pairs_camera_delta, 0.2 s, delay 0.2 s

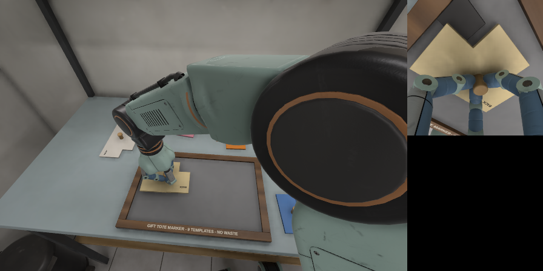R -116 130 566, 8 68 73, 96 -24 12, 7, tips 0 -8 139, 12 13 141, -8 6 141. Base. Camera 528, 0 -68 -73

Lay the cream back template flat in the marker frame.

position x=-2 y=+8 z=+4 rotation rx=-1.5 ry=+1.4 rz=+0.0 grip=-7 thumb thumb_x=+0 thumb_y=+0 thumb_z=+2 index index_x=-7 index_y=-11 index_z=-1 middle middle_x=+3 middle_y=-3 middle_z=-1 | base forward=+0 left=+0 turn_left=+0.0
